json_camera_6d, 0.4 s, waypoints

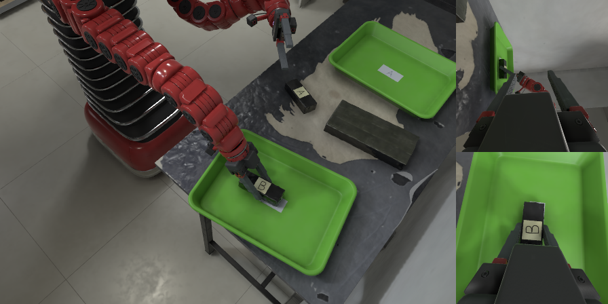R 91 95 933, 49 68 55, -51 73 -45, 44. L 156 -258 935, 5 85 -52, 1 -52 -85, 68. Camera 870, 1 -52 -85
{"right": {"position": [0.091, 0.095, 0.933], "rotation": [0.707, 0.062, -0.705, -0.513, 0.731, -0.450], "gripper": 0.044}, "left": {"position": [0.156, -0.258, 0.935], "rotation": [0.998, -0.038, 0.039, 0.014, -0.520, -0.854], "gripper": 0.068}}

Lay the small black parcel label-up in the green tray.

{"right": {"position": [0.091, 0.095, 0.934], "rotation": [0.705, 0.064, -0.707, -0.512, 0.736, -0.444], "gripper": 0.072}, "left": {"position": [0.156, -0.258, 0.935], "rotation": [0.999, -0.039, 0.038, 0.012, -0.523, -0.852], "gripper": 0.068}}
